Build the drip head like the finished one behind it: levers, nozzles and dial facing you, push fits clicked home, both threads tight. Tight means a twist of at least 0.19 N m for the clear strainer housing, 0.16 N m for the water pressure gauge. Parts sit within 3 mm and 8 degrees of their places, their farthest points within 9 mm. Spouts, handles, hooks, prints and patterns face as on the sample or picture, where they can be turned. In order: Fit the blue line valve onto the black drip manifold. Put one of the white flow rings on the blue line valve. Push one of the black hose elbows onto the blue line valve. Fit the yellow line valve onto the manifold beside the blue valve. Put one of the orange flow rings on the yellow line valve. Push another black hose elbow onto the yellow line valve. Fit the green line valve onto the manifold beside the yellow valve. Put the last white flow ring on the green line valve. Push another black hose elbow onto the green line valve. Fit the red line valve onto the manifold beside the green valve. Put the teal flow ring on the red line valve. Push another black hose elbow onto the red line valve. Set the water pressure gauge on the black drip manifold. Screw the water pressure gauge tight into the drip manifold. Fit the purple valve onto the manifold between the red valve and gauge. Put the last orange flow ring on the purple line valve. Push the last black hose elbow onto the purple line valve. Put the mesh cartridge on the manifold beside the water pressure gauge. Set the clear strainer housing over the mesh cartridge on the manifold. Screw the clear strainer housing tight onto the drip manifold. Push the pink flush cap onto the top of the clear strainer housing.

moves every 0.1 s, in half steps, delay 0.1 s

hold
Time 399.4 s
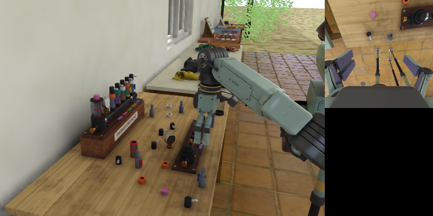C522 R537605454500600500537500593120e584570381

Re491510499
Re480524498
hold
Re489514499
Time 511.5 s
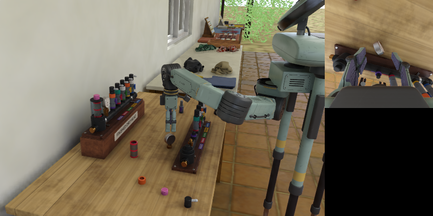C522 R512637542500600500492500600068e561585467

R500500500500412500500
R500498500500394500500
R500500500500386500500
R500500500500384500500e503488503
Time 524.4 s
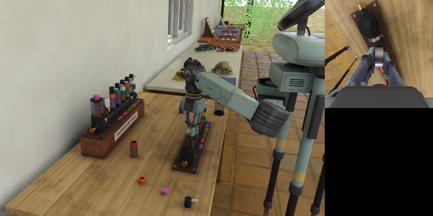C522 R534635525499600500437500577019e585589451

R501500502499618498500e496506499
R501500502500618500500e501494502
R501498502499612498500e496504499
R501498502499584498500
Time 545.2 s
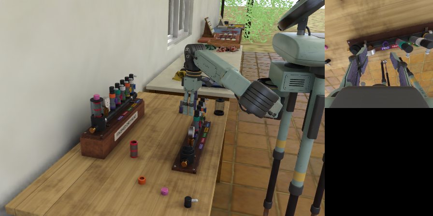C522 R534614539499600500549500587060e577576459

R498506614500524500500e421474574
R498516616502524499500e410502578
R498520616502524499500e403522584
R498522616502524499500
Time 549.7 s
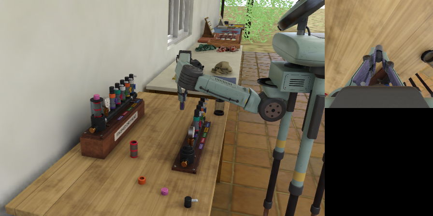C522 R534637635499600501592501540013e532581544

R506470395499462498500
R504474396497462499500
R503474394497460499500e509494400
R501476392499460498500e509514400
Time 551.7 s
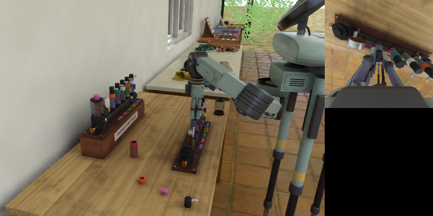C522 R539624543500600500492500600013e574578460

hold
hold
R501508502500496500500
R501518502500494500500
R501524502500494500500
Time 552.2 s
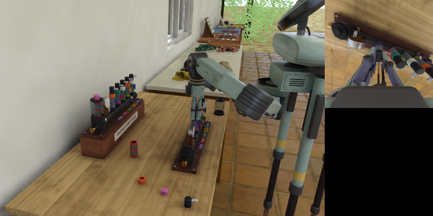C522 R539625543500600500491500600013e574578460

R500526500
R500526500
R500528500
R500530500
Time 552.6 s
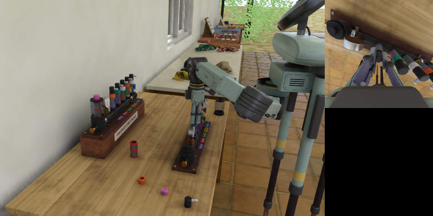C522 R539630543500600500488500599013e573580460

R500534500500500500500
R500530500
hold
R500514500
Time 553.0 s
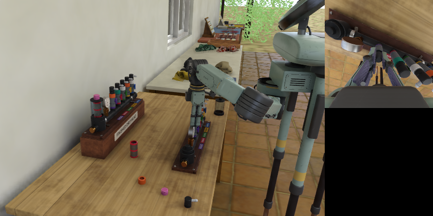C522 R539632543499600500488500599013e573580460

R500498500
R500494500
hold
hold
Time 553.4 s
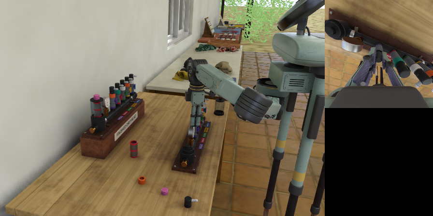C522 R539632543500600500488500599013e573581460

R500500500
hold
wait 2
R500500500500500500510
R500500500500500500508
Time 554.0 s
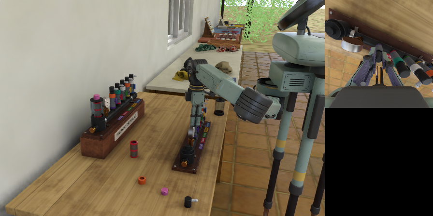C522 R539632543500600500488500599015e573581460

hold
hold
R502498499
R502486499
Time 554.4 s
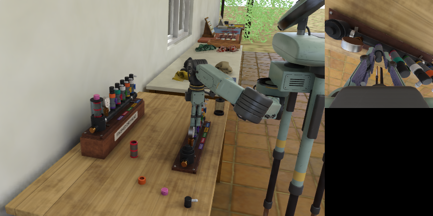C522 R539632543500600500488500599023e573581460

R500472500
R494454494500496500504
R486442483500490500525
R468450460500482500500
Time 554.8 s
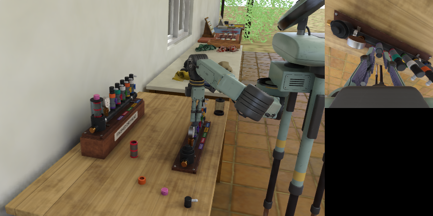C522 R539624542500600500486500599025e574578460

R447468435500476500500
R433496417500474500500
R429514412500474500500e527516481
R429524412498474501500
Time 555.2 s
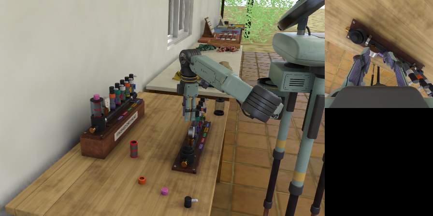C522 R528619528500600501470499595046e579578457

R431528411498474501500
R428534410498472501500
R431536411498472501500
R429536412498472501500
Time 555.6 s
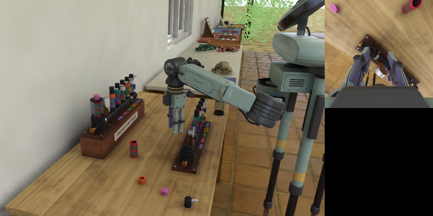C522 R513625510501600500452500588046e582582455

R429534412499474503500
R429536412499474503500
R430538414498474501500
R430542414498472501500
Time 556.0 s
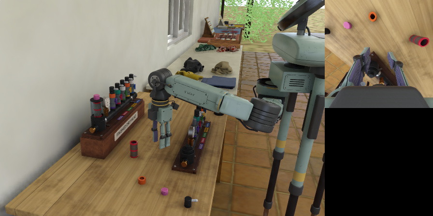C522 R497633490501600500435500576046e578588455

R433546419499472503500
R447548433499476503500
R459548450499482503500
R474536473496490501500
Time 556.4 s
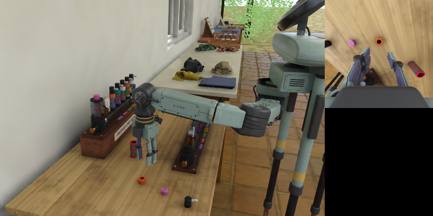C522 R486641476501600501424500564046e574592456

R488520489
R497508499499498503500
hold
hold
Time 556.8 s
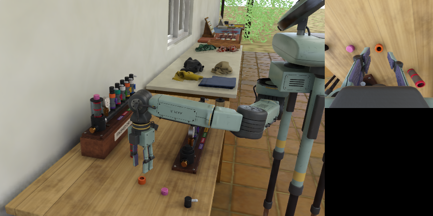C522 R484645474500600500421500562046e572594456

hold
R499510503
R499522503
R500542500
R500556500
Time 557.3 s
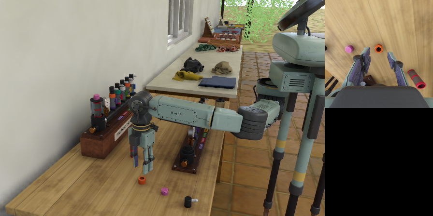C522 R484647474500600500421500562046e572595456

R500560500
R500550500500500500472
R500532500
R500516500
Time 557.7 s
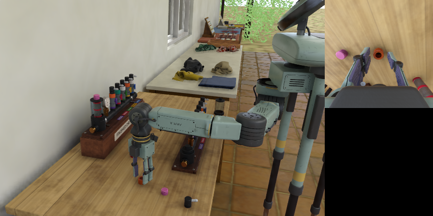C522 R484658474500600500421500562045e572600455

R500506500
hold
hold
R500488500
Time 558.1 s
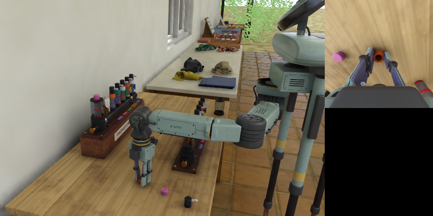C522 R484661474500600500421500562027e572601455

R501474502500496500500
R504448505500488500500
R508428510499480498500
R518412523499474498500
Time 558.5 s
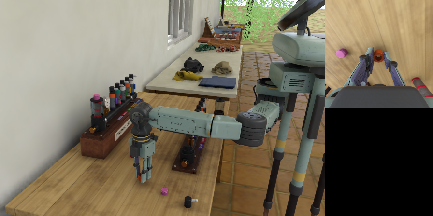C522 R484653475500600500418500557026e573596456

R530410539500472500500
R543420553500470500500
R550432562502470499500
R557446570501470497500
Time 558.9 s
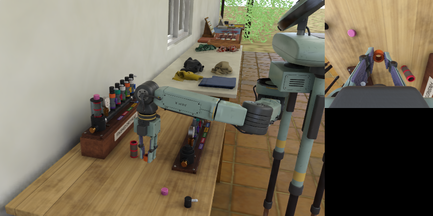C522 R490637482499600499409500542026e576589456

R563456576501470497500
R564468580502470499500
R565472582502468499500
R565476584501468497500
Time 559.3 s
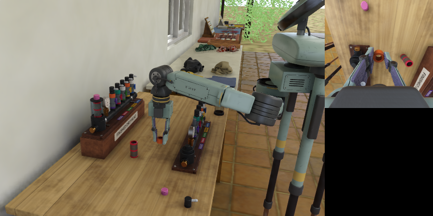C522 R504627500499600499402499518026e582579455

R565478582501470497500
R567478583502470499500
R567476583502470499500e505474509
R565478584501468497500e492486509
